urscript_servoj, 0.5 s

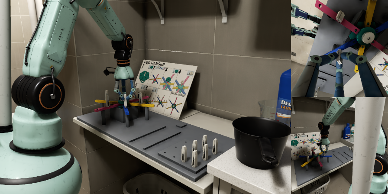R joints -15 11 114 -3 46 19, 392 108 155, 0 0 -100, 100 -2 0, 10, tips 0 -13 146, 11 6 146, -12 6 146. Torso joints 257. Base. Camera -288 -783 479, 65 71 -28, 73 -68 -2
servoj([-0.2659, 0.1973, 1.9978, -0.0570, 0.8033, 0.3255])
rq_move(237)
set_thumb([0.000, -0.013, 0.146])
set_index([0.011, 0.006, 0.146])
set_middle([-0.012, 0.006, 0.146])
set_torso([0.257])
set_base([0.000, 0.000, 0.0000])

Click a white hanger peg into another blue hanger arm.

servoj([-0.2630, 0.2199, 2.0068, -0.0580, 0.7712, 0.3249])
rq_move(255)
set_thumb([-0.001, 0.000, 0.139])
set_index([-0.002, -0.001, 0.138])
set_middle([0.003, -0.006, 0.136])
